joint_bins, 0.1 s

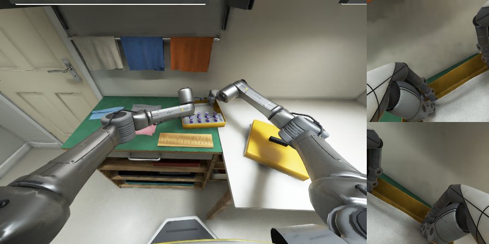R joints 53 45 -41 69 -136 48 -146, 822 -236 38, 22 10 -97, 97 0 22, 0, tips 19 51 131, 19 63 136, 6 57 133, -11 54 132. L joints 70 12 -74 63 22 -60 85, 821 -87 38, 23 -10 -97, -97 -3 -23, 0, tips 19 -51 132, 28 -60 135, 6 -59 135, -11 -54 132. Torso joints 664. Base. Head -4 45. Camera 138 -7 564, 70 -4 -72, -6 -100 0

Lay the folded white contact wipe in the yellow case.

128 127 128 127 128 127 128 0 128 128 128 128 128 128 128 128 128 128 128 128 128 128 128 127 128 129 128 0 128 128 128 128 128 128 128 128 128 128 128 128 128 128 128 128 128 128
